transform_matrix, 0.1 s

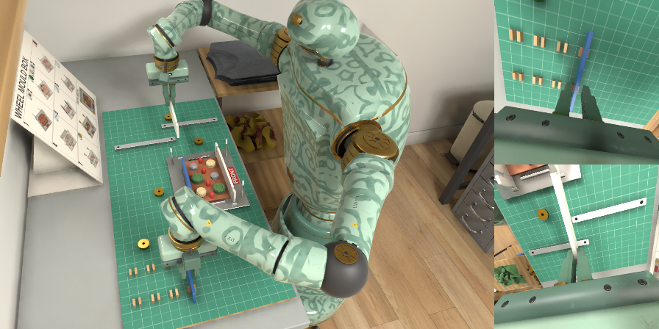R 479 -233 130, 0 0 -100, 100 0 0, 5. L 531 301 63, 0 0 -100, -100 0 0, 18. Base. Camera 598 775 867, -25 -67 -70, -95 29 6
right matrix: 0.004 1.000 0.002 0.479 1.000 -0.004 -0.001 -0.233 -0.001 0.002 -1.000 0.130; gripper: 0.005
left matrix: -0.002 -1.000 0.001 0.531 -1.000 0.002 -0.003 0.301 0.003 -0.001 -1.000 0.063; gripper: 0.018
base: 0.000 0.000 0.000

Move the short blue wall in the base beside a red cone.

right matrix: 0.004 1.000 0.003 0.479 1.000 -0.004 0.000 -0.233 0.000 0.003 -1.000 0.130; gripper: 0.000
left matrix: -0.007 -1.000 0.000 0.528 -1.000 0.007 -0.002 0.284 0.002 0.000 -1.000 0.075; gripper: 0.024
